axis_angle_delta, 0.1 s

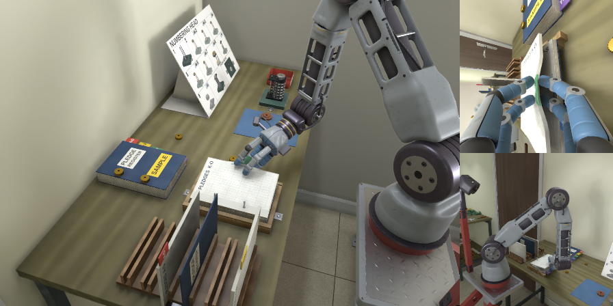R 679 -98 72, 56 68 -47, -3 -55 -83, 5, tips 18 -10 146, 18 11 147, -18 11 146, -18 -10 146. Base. Camera 548 630 747, 18 -74 -65, -96 -27 5

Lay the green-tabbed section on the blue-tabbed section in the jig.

position: 0.0 -1.3 0.1; rotation: 0.26 -0.62 -0.74 0.1; gripper: 0.9; thumb: 0.0 -0.4 -0.1; index: 0.0 0.2 -0.1; middle: 0.0 0.3 -0.1; ring: 0.0 -0.3 -0.1
base: 0.0 0.0 0.0
